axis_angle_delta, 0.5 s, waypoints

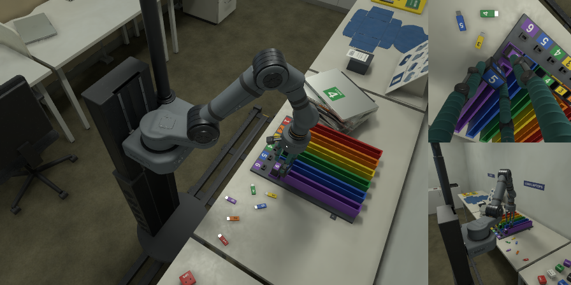R 459 248 170, -6 1 -100, -98 19 6, 52. Base. Camera 591 -477 1192, -33 51 -79, 84 54 0

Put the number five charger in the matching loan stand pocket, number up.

position: -4.4 9.5 -4.2; rotation: 0.03 0.00 1.00 11.3; gripper: 1.3
base: 0.0 0.0 0.0
